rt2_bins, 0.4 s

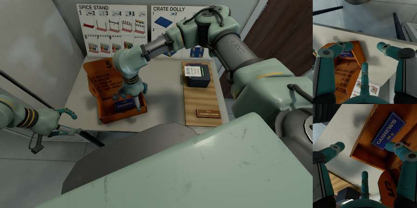R 442 -66 116, 1 0 -100, 100 -10 1, 98, tips 0 -57 146, 49 29 146, -49 29 147. L 400 219 141, 6 -34 -94, -17 93 -34, 60, tips 0 38 147, 33 -19 147, -33 -19 147. Base. Head -23 60. Camera 87 -24 675, 45 -19 -87, -38 -92 0

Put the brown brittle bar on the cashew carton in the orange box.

0 120 54 136 128 128 128 79 128 128 128 128 128 128 128 128 128 128 128 128 128 128 128 146 128 128 128 128 128 128 128 128 128 128 128 128 128 128
